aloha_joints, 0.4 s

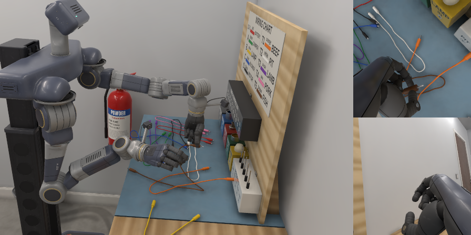R joints 46 -4 -55 123 109 42 -86, 512 -263 228, 94 -11 -33, 16 -71 69, 11, tips 18 28 106, 18 66 108, 6 43 75, -10 40 66, -22 39 59. L joints -2 84 -64 55 70 -107 138, 550 -54 160, -5 -60 -80, -6 -80 60, 0, tips 18 -36 105, 19 -57 107, 6 -45 62, -10 -43 56, -22 -42 51. Torso joints 559. Base. Camera 468 -1156 786, 0 91 -41, 100 3 7
[-0.034, 1.468, -1.119, 0.959, 1.217, -1.876, 2.408, 0.00, 0.018, -0.036, 0.105, 0.019, -0.057, 0.107, 0.006, -0.045, 0.062, -0.010, -0.043, 0.056, -0.022, -0.042, 0.051, 0.805, -0.070, -0.959, 2.142, 1.903, 0.727, -1.494, 0.12, 0.018, 0.028, 0.106, 0.018, 0.066, 0.108, 0.006, 0.043, 0.075, -0.010, 0.040, 0.066, -0.022, 0.039, 0.059, 0.559, 0.000, 0.000, 0.000]

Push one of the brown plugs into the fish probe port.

[-0.051, 1.448, -1.080, 0.972, 1.186, -1.883, 2.686, 0.00, 0.019, -0.049, 0.099, 0.022, -0.042, 0.096, 0.006, -0.045, 0.062, -0.010, -0.043, 0.055, -0.021, -0.041, 0.052, 0.605, -0.039, -1.176, 2.063, 1.665, 1.029, -1.340, 0.11, 0.017, 0.028, 0.106, 0.018, 0.066, 0.108, 0.006, 0.044, 0.075, -0.010, 0.040, 0.066, -0.021, 0.039, 0.059, 0.559, 0.000, 0.000, 0.000]
